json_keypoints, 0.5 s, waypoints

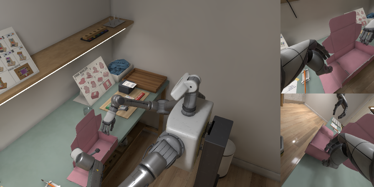R 611 -113 909, 2 12 -99, 2 99 12, 33, tips 15 26 134, 25 77 136, 6 73 134, -11 76 131. L 571 222 993, 8 -40 -91, -97 19 -17, 33, tips 14 -26 134, 24 -75 135, 7 -75 135, -11 -76 132. Base. Camera -159 971 2171, 36 -73 -58, -89 -46 2
{"right": {"points": [608.9, -127.7, 1028.5, 610.3, -139.3, 906.2, 611.4, -87.0, 912.6], "thumb": [14.6, 26.1, 134.0], "index": [24.8, 77.0, 135.9], "middle": [6.4, 73.1, 133.8], "ring": [-11.0, 76.0, 130.7]}, "left": {"points": [561.1, 270.3, 1102.5, 544.9, 227.2, 988.6, 596.6, 216.8, 997.7], "thumb": [14.5, -25.5, 133.9], "index": [24.4, -74.9, 135.3], "middle": [6.7, -75.5, 135.2], "ring": [-11.1, -75.8, 131.5]}, "base": [0.0, 0.0, 0.000]}

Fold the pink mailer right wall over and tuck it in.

{"right": {"points": [605.3, -108.1, 1047.9, 604.8, -138.5, 925.1, 605.5, -58.5, 931.5], "thumb": [12.2, 13.5, 134.0], "index": [24.8, 87.5, 135.4], "middle": [5.5, 96.5, 137.7], "ring": [-11.0, 88.4, 131.3]}, "left": {"points": [564.5, 254.2, 1095.4, 536.5, 211.2, 980.4, 610.2, 195.9, 993.6], "thumb": [12.1, -13.5, 134.0], "index": [24.4, -88.3, 135.3], "middle": [6.7, -88.4, 135.3], "ring": [-11.1, -88.8, 131.6]}, "base": [0.1, 0.0, 0.000]}
